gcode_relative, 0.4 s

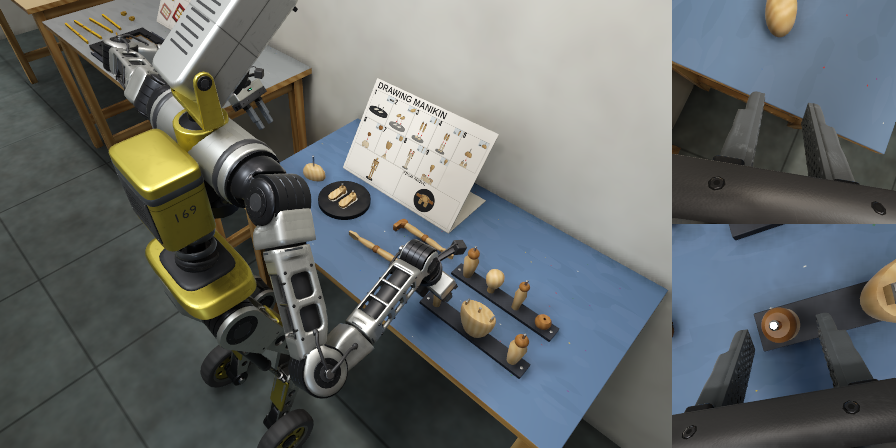R 341 -395 84, 45 -1 -89, -1 -100 0, 50. L 383 352 155, 16 -56 -82, -97 -26 -1, 31. Base. Camera -257 -738 979, 45 53 -72, 75 -66 -1

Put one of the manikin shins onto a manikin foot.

T1 G91 G1 X10.3 Y-0.3 Z-20.0
